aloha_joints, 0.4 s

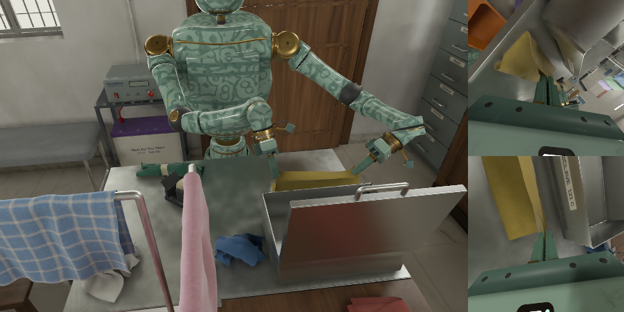R joints 65 -12 -63 76 62 -105 8, 522 160 105, 40 26 -88, 91 2 42, 2. L joints 42 51 -11 64 138 -115 73, 525 418 104, 20 -74 -64, 60 -42 68, 2. Torso joints 291. Base. Camera 1322 26 769, -81 0 -59, 2 100 -3
[0.730, 0.899, -0.191, 1.115, 2.408, -2.012, 1.267, 0.02, 1.132, -0.208, -1.100, 1.331, 1.085, -1.837, 0.145, 0.02, 0.291, 0.000, 0.000, 0.000]

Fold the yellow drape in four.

[0.610, 0.888, -0.102, 1.155, 2.398, -2.040, 0.999, 0.03, 1.047, -0.173, -1.234, 1.464, 0.893, -1.816, 0.236, 0.03, 0.291, 0.000, 0.000, 0.000]
